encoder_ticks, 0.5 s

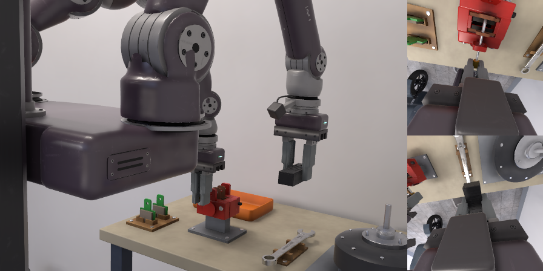R joints 10 17 38 97 1 28 -12, 416 -251 210, 0 1 -100, 1 -100 -1, 31. L joints -31 49 19 93 -1 18 33, 411 -19 108, 1 0 -100, 1 -100 0, 12. Torso joints 822. Base. Camera -443 -603 427, 81 56 -16, 57 -82 4
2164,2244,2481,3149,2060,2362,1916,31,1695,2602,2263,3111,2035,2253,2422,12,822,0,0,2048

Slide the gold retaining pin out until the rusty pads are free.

2164,2240,2482,3152,2061,2360,1915,0,1673,2576,2287,3157,2046,2224,2432,0,822,0,0,2048
